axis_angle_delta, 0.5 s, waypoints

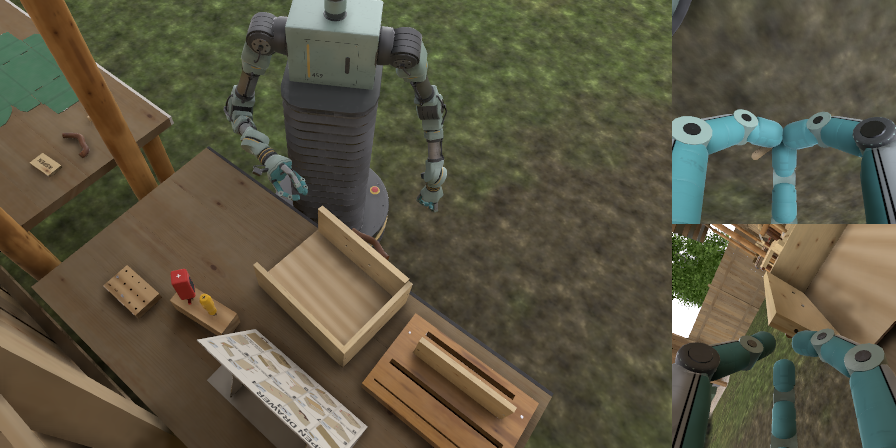R 432 -52 911, 67 74 -9, -4 -8 -100, 16, tips 0 -16 147, 14 8 147, -13 8 147. L 57 444 376, -4 9 -100, -83 55 8, 1, tips 0 7 132, 8 -5 133, -8 -4 133. Base. Camera 1274 145 2141, -52 -5 -86, -13 99 2

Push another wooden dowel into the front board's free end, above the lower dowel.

right position: 12.1 0.9 -2.1; rotation: -0.38 0.54 -0.75 11.6; gripper: 1.6; thumb: 0.0 0.0 0.0; index: 0.0 0.0 0.0; middle: 0.0 0.0 0.0
left position: 11.9 -5.1 11.9; rotation: -0.34 -0.61 -0.72 28.3; gripper: 0.1; thumb: 0.0 -0.2 -0.2; index: -0.6 0.1 -0.3; middle: 0.6 0.1 -0.3
base: 0.0 0.0 0.0
